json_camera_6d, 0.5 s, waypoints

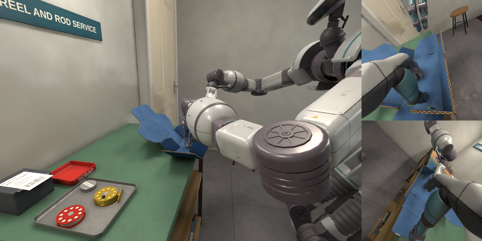R 160 -29 1087, -19 93 32, -26 26 -93, 119, tips 21 -21 148, 30 137 149, 6 138 150. L 55 133 902, 1 96 26, 17 26 -95, 50, tips 21 -21 153, 29 -91 154, 6 -92 154. Base. Camera 1211, -1 -96 -27
{"right": {"position": [0.160, -0.029, 1.087], "rotation": [0.945, 0.262, -0.196, -0.265, 0.260, -0.929], "gripper": 0.119, "thumb": [0.021, -0.021, 0.148], "index": [0.030, 0.137, 0.149], "middle": [0.006, 0.138, 0.150]}, "left": {"position": [0.055, 0.133, 0.902], "rotation": [0.985, -0.059, 0.162, 0.172, 0.256, -0.951], "gripper": 0.050, "thumb": [0.021, -0.021, 0.153], "index": [0.029, -0.091, 0.154], "middle": [0.006, -0.092, 0.154]}, "base": [0.000, 0.000, 0.000]}

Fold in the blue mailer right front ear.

{"right": {"position": [0.261, -0.013, 1.101], "rotation": [0.965, 0.078, -0.249, -0.261, 0.256, -0.931], "gripper": 0.119, "thumb": [0.021, -0.021, 0.148], "index": [0.030, 0.137, 0.149], "middle": [0.006, 0.137, 0.150]}, "left": {"position": [0.055, 0.153, 0.904], "rotation": [0.986, -0.053, 0.159, 0.168, 0.262, -0.950], "gripper": 0.035, "thumb": [0.022, -0.026, 0.153], "index": [0.030, -0.091, 0.155], "middle": [0.006, -0.092, 0.154]}, "base": [0.000, 0.000, 0.000]}
